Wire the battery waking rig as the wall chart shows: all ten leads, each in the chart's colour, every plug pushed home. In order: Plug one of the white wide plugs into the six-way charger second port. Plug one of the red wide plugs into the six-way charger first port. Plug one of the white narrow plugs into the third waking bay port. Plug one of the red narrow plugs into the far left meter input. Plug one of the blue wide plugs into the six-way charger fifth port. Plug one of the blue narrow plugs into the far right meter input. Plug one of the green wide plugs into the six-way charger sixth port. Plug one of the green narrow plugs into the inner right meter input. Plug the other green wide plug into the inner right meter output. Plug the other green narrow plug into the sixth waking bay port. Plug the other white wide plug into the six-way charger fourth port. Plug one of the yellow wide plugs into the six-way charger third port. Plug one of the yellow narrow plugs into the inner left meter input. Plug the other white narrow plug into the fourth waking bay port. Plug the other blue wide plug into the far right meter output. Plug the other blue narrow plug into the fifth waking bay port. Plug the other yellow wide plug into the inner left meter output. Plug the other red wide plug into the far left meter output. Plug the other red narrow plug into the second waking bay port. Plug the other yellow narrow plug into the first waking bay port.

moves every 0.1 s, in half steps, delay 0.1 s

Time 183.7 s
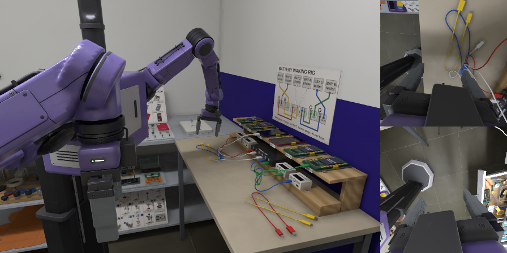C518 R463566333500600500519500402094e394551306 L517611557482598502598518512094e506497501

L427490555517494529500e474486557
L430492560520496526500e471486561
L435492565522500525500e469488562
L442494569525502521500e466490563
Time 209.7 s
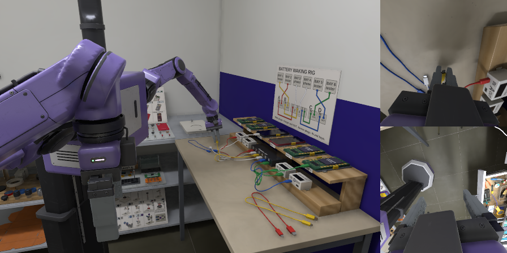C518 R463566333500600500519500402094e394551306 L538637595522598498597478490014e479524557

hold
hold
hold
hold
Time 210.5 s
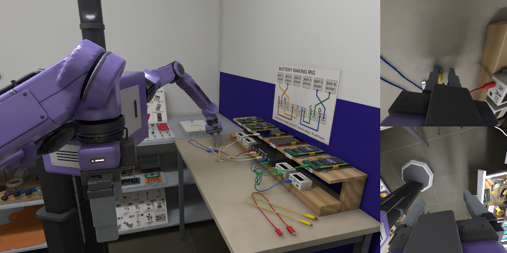C518 R463566333500600500519500402094e394551306 L539640595524597497596476488026e477530559

L499446496512498503500
L500424494530494510500
L497416489551490518500
L496420484562492523500
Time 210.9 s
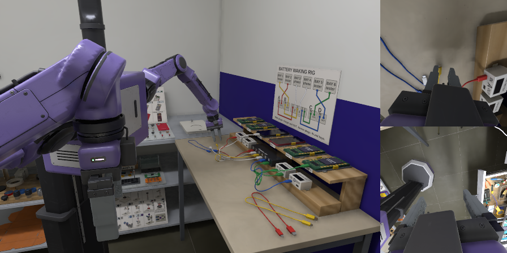C518 R463566334500600500519500402094e394551306 L539632594521598507597480487026e480521555

L497430481562494523500
L497444481551496520500
L498454483539498515500
L499470489
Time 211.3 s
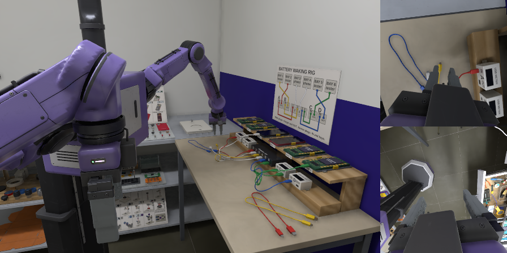C518 R463566333500600500519500402094e394551306 L538620592508592538599496487026e499506531

L499484496511500505500
hold
hold
L500500500
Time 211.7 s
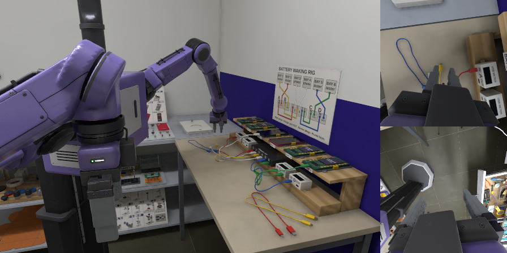C518 R463566333500600500519500402094e394551306 L538618591506589545599500487026e505505521

hold
L498516499495498503497
L496546499488492505497
L494580500481486509500
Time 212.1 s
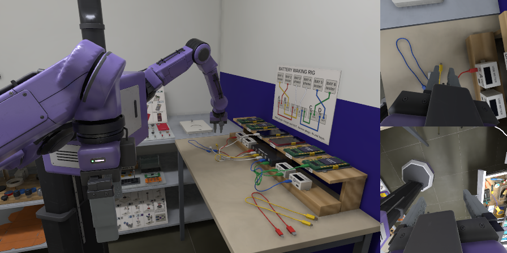C518 R463566333500600500519500402094e394551306 L538619590505590544599501488023e505505521

L496604501477484510500
L496606501477486508500
L496590499
L496560499493496502500
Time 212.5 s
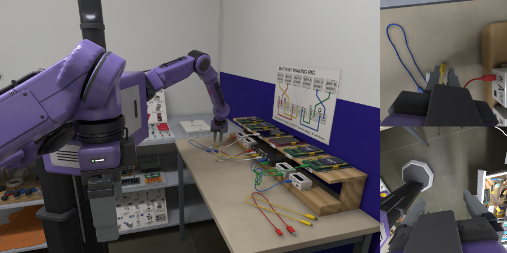C518 R463566333500600500519500402094e394551306 L538635591496594533600505496023e506516529

L498532499
hold
hold
L500500500
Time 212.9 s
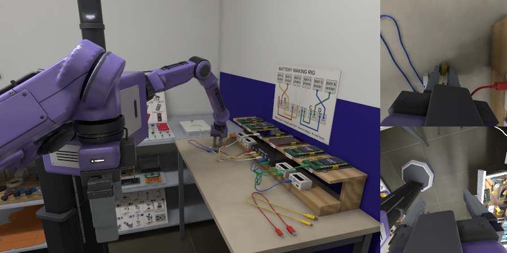C518 R463566333500600500519500402094e394551306 L537640590495595531600506497023e507523532

L500500500500500500477
hold
hold
hold
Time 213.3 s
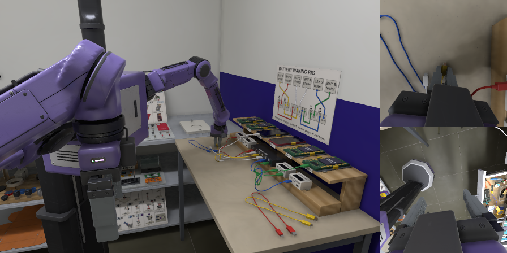C518 R463566333500600500519500402094e394551306 L537640590495595531600506497014e507523532

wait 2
L501476496
L505450491501504498500
L511426484499520489500
L514416479497542481500
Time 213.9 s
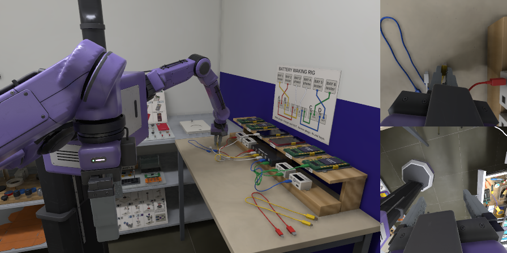C518 R463566333500600500519500402094e394551306 L538636590497595532600505495014e506520531

L518420474495560472500
L519432468492570469500
L523448461488574468500
L529464456486572469500
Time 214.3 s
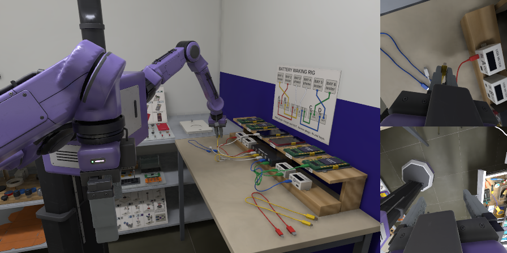C518 R463566333500600500519500402094e394551306 L541623585520594526593490464014e495505536

L529478454485566473500e378516589
L526488457485556477500e422522560
L523494463486548482500e463518531
L527496462484550483500e487520517
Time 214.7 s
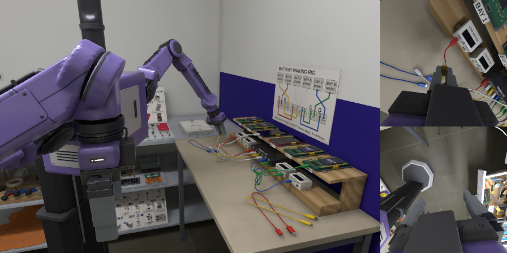C518 R463566333500600500519500402094e394551306 L545619579540591507572474436014e475504550

L535498456478560482500e494534521
L547502450475570479500e505556526
L556510447470574480500e522578527
L562522455473564484500e540592519
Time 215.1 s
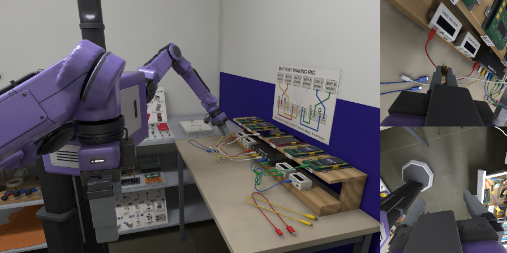C518 R463566333500600500519500402094e394551306 L550619571547586482544459420014e474509554

L567536466478548490500e546604513
L561544481487528494500e537598508
L549544497
L532532505
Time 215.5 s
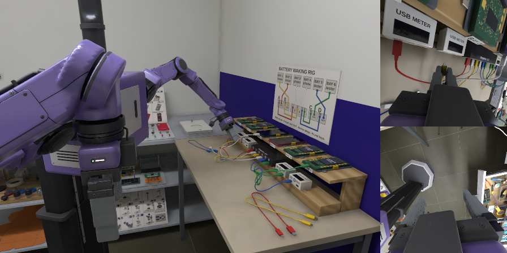C518 R463566333500600500519500402094e394551306 L561625566544580459519448417014e481525556

L517518507
hold
hold
hold
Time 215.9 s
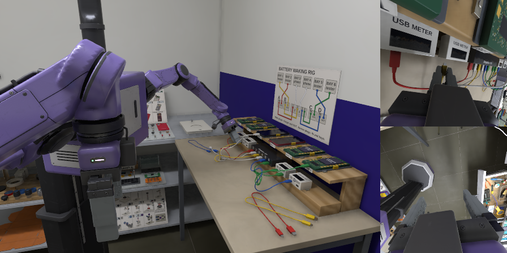C518 R463566333500600500519500402094e394551306 L564628566544580459519447417014e483532556

hold
L506500502
L512500503
L512500503
hold
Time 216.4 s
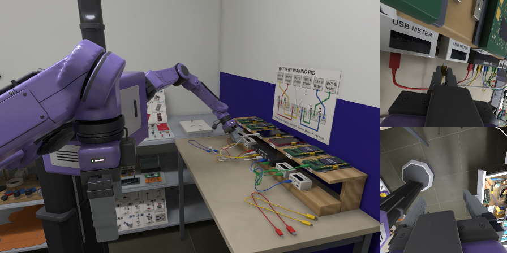C518 R463566333500600500519500402094e394551306 L565628567544580459519448417014e484532556

hold
hold
hold
L502500501
L504500499
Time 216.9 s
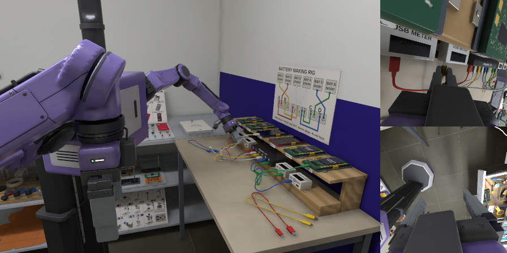C518 R463566333500600500519500402094e394551306 L566628567544580459519448417014e484533556

L506500500
L506500500
L508500502
L508500502
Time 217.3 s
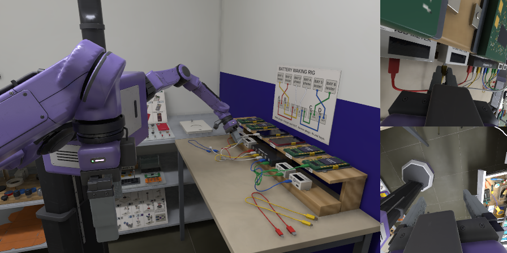C518 R463566333500600500519500402094e394551306 L566628567544580459519448417014e485533555

hold
hold
hold
hold
L506500502501500498500
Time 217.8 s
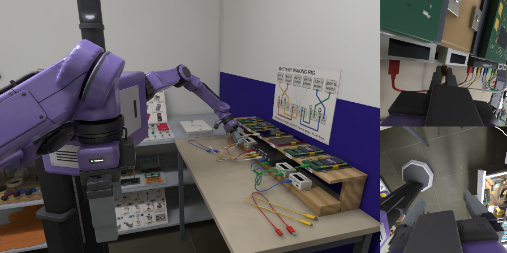C518 R463566333500600500519500402094e394551306 L567628567543580459519447417014e486534555

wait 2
L505500504
L506498502
L508496500
L509498498
L507500498
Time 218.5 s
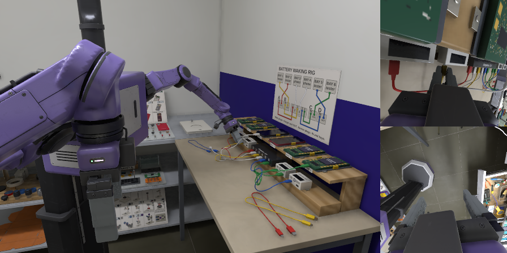C518 R463566333500600500519500402094e394551306 L567628567543580459519447417014e486534555

L506498500
L506498502
L508498502
hold
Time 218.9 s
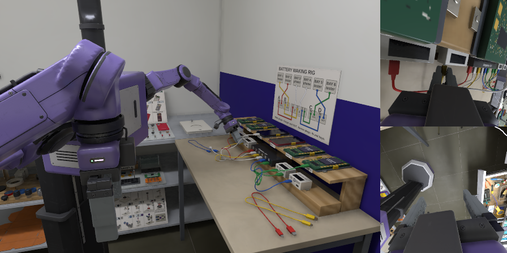C518 R463566333500600500519500402094e394551306 L567628567543580459519448417014e486534555

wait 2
L506500500
L508502500
hold
L508502502
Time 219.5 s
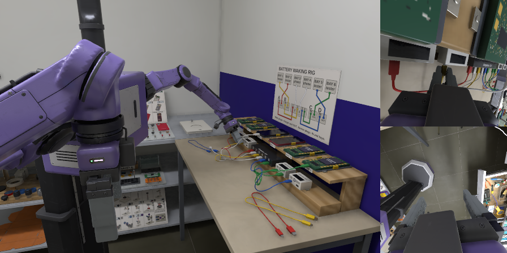C518 R463566333500600500519500402094e394551306 L567628567543580459519447417014e486534555

L507502504
hold
hold
L505500504
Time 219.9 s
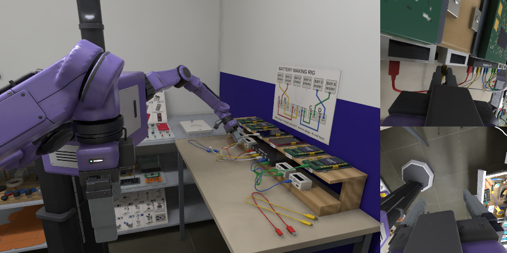C518 R463566333500600500519500402094e394551306 L567628567543580459518447417014e486535555

L505500505
L507500506
L507498506
L507496504
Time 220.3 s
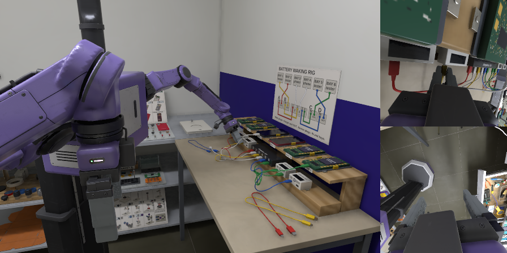C518 R463566333500600500519500402094e394551306 L567628567543580458518447417014e486534555

hold
L506494502
hold
L508494500
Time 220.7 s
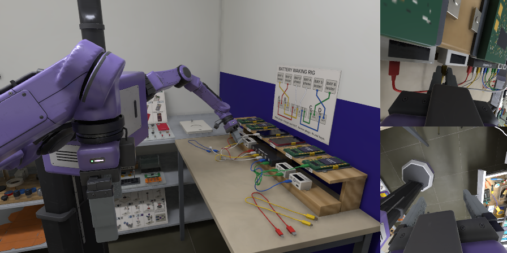C518 R463566333500600500519500402094e394551306 L567628567543580459519447417014e486534555

hold
L509494498
L509494496
hold
L509496496
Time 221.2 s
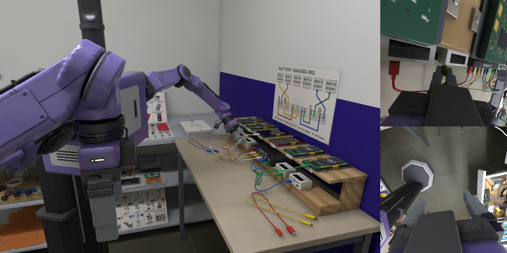C518 R463566333500600500519500402094e394551306 L567628567543581459519448417014e486534555

L510498494
hold
L508500494
hold
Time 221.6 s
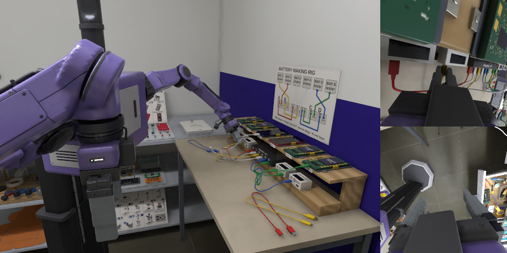C518 R463566333500600500520500402094e394551306 L567628567543581460519448417014e486534555

L507502496
L507500498501500498500
L506500500502500499500
hold
L508500500504500501500
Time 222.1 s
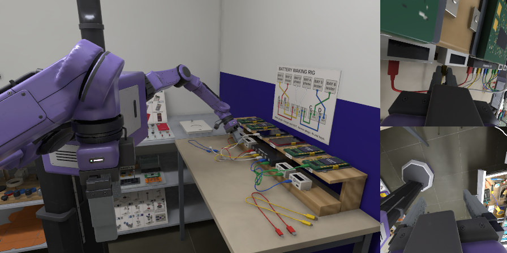C518 R463566333500600500519500402094e394551306 L567628567544580460519448417014e486534555

hold
L506502500
L506506502
L507506504
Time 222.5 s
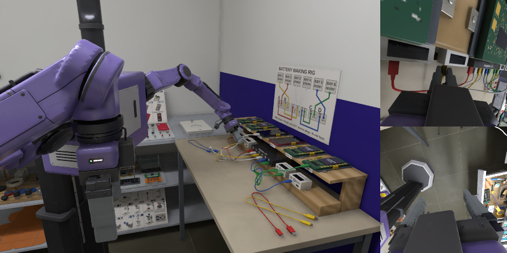C518 R462566333500600500519500402094e394551306 L567628567543582461519450416014e486533554

hold
L507508506
L504508507
L506508510
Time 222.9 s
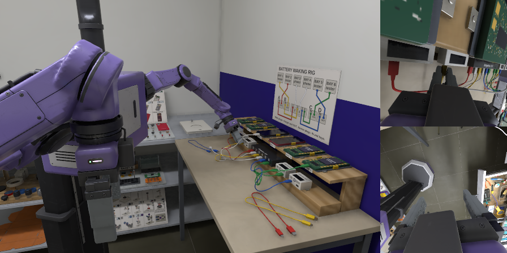C518 R462566333500600500519500402094e394551306 L567628567543581461518449416014e486534554

L505508512
L503506513
L505506505
L506504502498498499500
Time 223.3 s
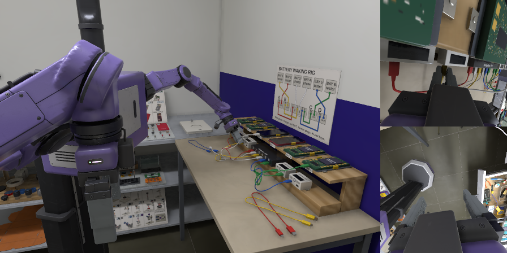C518 R462566333500600500519500402094e394551306 L567629567543581460518449416014e486534554

L506504502496496499500
L506502500492498498500
L506502502494498498500
L506502502494498498500
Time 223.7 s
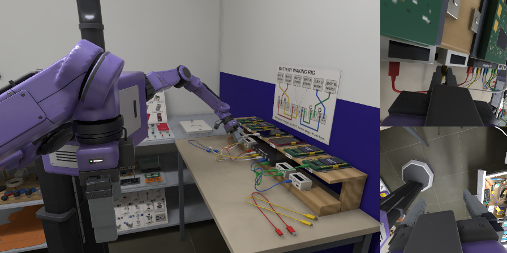C518 R463566333500600500519500402094e394551306 L567629567544580459518447417014e486535555

L505500505
L505498505
L505496505
L505500504
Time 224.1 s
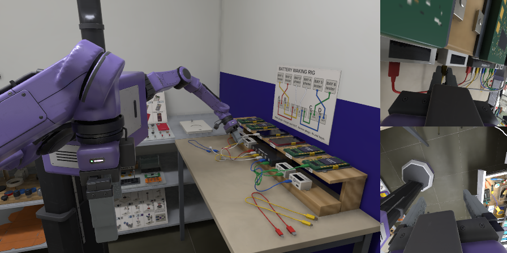C518 R463566333500600500519500402094e394551306 L567628567544578456518444419014e486536555

L506500502
hold
L506500502499498498500
L508500502
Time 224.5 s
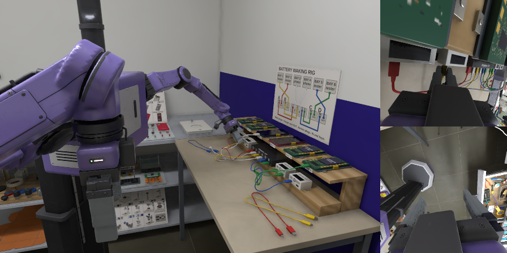C518 R463566333500600500519500402094e394551306 L567628567544578457518445419014e486536555

hold
L508496502
L508494502
L506492502
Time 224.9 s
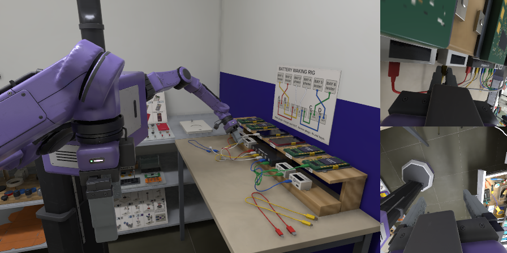C518 R463566333500600500519500402094e394551306 L567628567544578456518444419014e486536555

L508490500
L509490498
L507488498
L507486496
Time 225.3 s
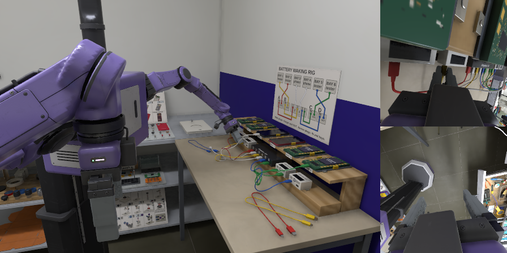C518 R463566334500600500519500402094e394551306 L567628567544579456519444419014e486536555

L510484494
L510486494
L510488494501500496500
L509492496505500495500
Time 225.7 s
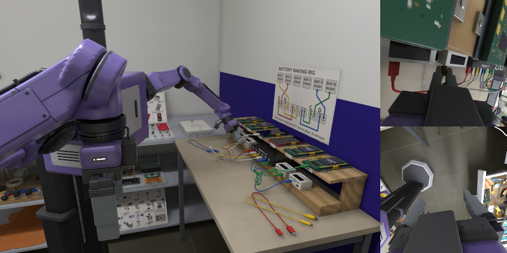C518 R463566334500600500519500402094e394551306 L567628567543579457520445419014e486535555

L509496498507502496500
L508500500509502496500
L508504500509500498500
L508506502509500498500
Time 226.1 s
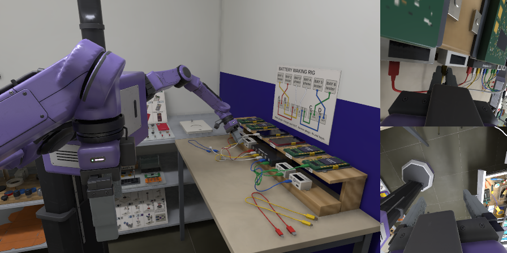C518 R463566333500600500519500402094e394551306 L567628567543580459519448417014e486534555

L507506504506500500500
hold
L507506504504500501500
hold
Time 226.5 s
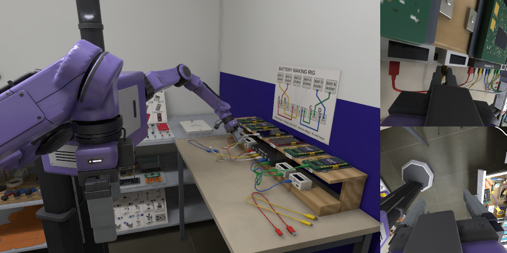C518 R462566333500600500519500402094e394551306 L567628567543582462518451415014e486533554

L508506502502498501500
L506508500
L506510500
hold
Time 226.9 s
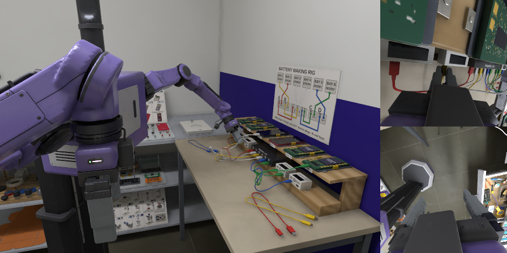C518 R462566333500600500519500402094e394551306 L567628567543582463519451415014e486533554

L507512498
L507514498
hold
L506510500
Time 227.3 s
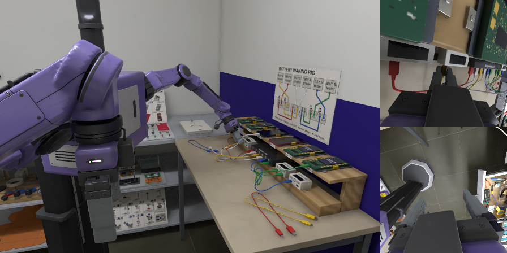C518 R462566333500600500519500402094e394551306 L567629567544582463519451415014e486533554

L506506500498500501500
L504502501
L504500501496498501500
L506496502
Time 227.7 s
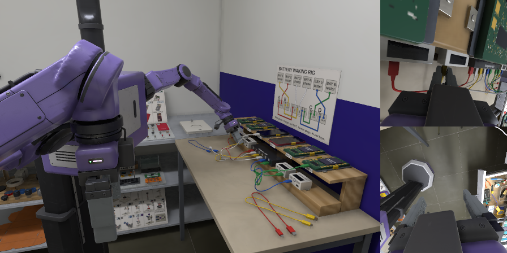C518 R462566333500600500519500402094e394551306 L567629567543582462519451415014e486533555

L506494502496498499500
L506492502
hold
hold
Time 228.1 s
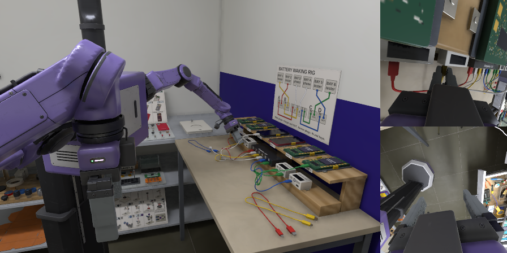C518 R463566333500600500519500402094e394551306 L567629567543581460519449416014e486533555

L506494502
L506496502
L508496502
L507498504
L507500504
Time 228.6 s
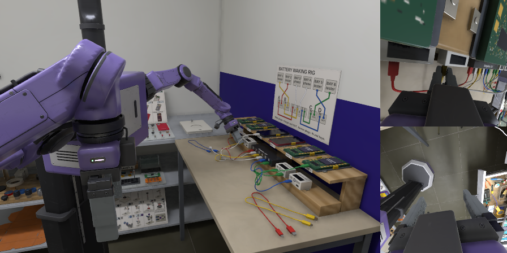C518 R463566333500600500519500402094e394551306 L567629567543581460519449416014e486534555

L507500506
L507502506
L506504508
L506506510
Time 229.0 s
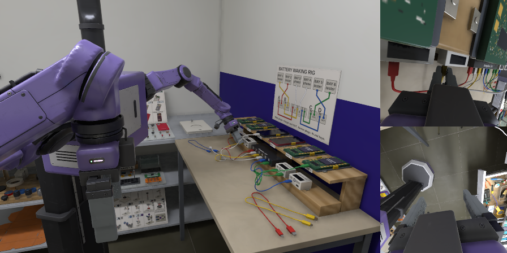C518 R463566333500600500519500402094e394551306 L567629567543581460519449416014e486534555

L505506512
L505508514
L504510516
L504510518
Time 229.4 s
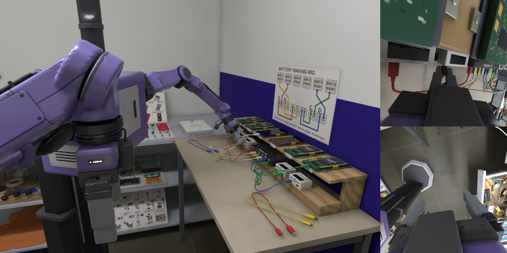C518 R462566333500600500519500402094e394551306 L567629567543580459518448416014e486535555

L504510518
L505508514498496499500
L506506510494496498500
L504502507490496497500
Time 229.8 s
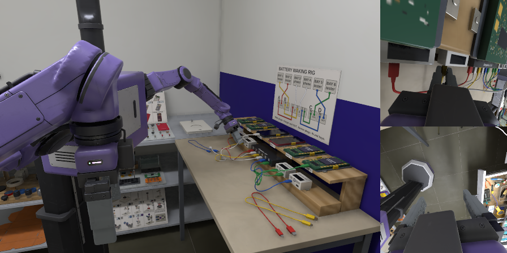C518 R462566333500600500519500402094e394551306 L567629567543580458517447417014e487536555

L505500504490496499500
L507498498492496500500
L507496496
L507496496
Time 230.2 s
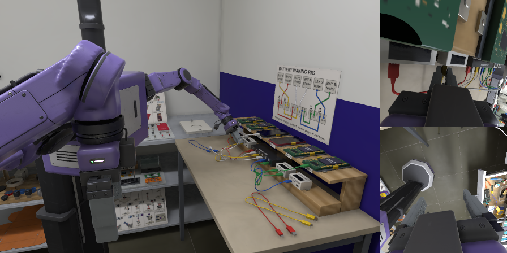C518 R463566333500600500519500402094e394551306 L567629567544577454517442420014e486538555

L508496494499498498500
hold
R501500498 L508496494
L508496494501500498500
